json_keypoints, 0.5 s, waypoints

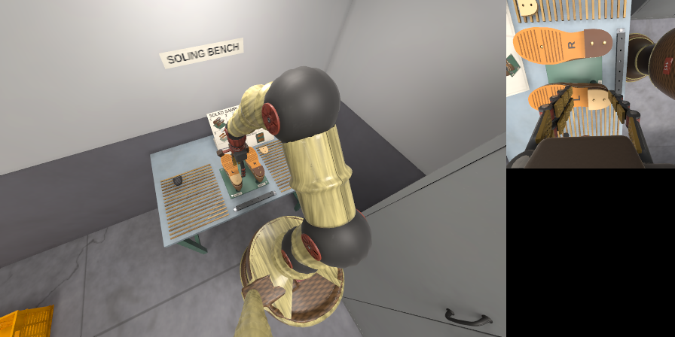R 487 32 214, -1 1 -100, -100 1 1, 73. Base. Camera 36 165 956, 48 -22 -85, -41 -91 0
{"arm": {"points": [488.1, 31.0, 333.7, 533.6, 31.8, 213.4, 441.0, 32.5, 214.0]}, "base": [0.0, 0.0, 0.000]}

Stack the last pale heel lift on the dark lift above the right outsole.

{"arm": {"points": [617.5, -130.0, 305.5, 663.6, -129.6, 185.0, 569.0, -128.8, 186.0]}, "base": [0.2, -0.1, 0.000]}
